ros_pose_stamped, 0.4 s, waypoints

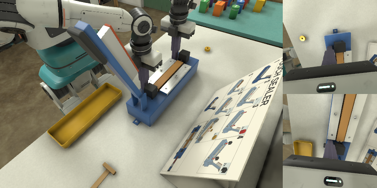R 467 44 886, 0 0 -100, 100 7 0, 0. L 451 269 885, 0 1 -100, 100 7 0, 0. Camera 804 -300 1385, -48 46 -75, 74 67 -6
right_pose: {position: {x: 0.4673, y: 0.0441, z: 0.8858}, orientation: {x: 0.681, y: 0.732, z: 0.002, w: 0.000}}
right_gripper: {position: 0.0000}
left_pose: {position: {x: 0.4514, y: 0.2687, z: 0.8855}, orientation: {x: -0.681, y: -0.733, z: -0.002, w: 0.003}}
left_gripper: {position: 0.0000}

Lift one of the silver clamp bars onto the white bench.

right_pose: {position: {x: 0.4669, y: 0.0529, z: 0.8881}, orientation: {x: 0.681, y: 0.732, z: 0.002, w: 0.001}}
right_gripper: {position: 0.0004}
left_pose: {position: {x: 0.4522, y: 0.2587, z: 0.8877}, orientation: {x: -0.681, y: -0.733, z: -0.002, w: 0.003}}
left_gripper: {position: 0.0003}
